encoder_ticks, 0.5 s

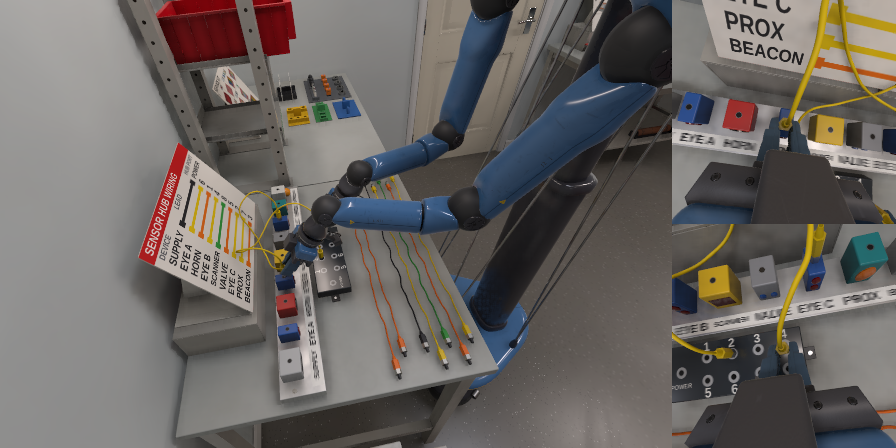R joints -19 5 89 -12 -61 21, 573 -93 74, 57 0 -82, 1 -100 0, 16. L joints -15 24 71 -10 -61 17, 689 87 116, 57 0 -82, 0 -100 0, 16. Torso joints 817. Base. Camera 598 640 814, -7 -70 -71, -98 17 -7
1837,2100,3065,1912,1354,2284,16,1878,2318,2850,1936,1357,2243,16,817,0,0,2048

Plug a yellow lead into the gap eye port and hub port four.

1842,2115,3047,1914,1358,2278,0,1871,2335,2823,1931,1365,2251,0,817,0,0,2048
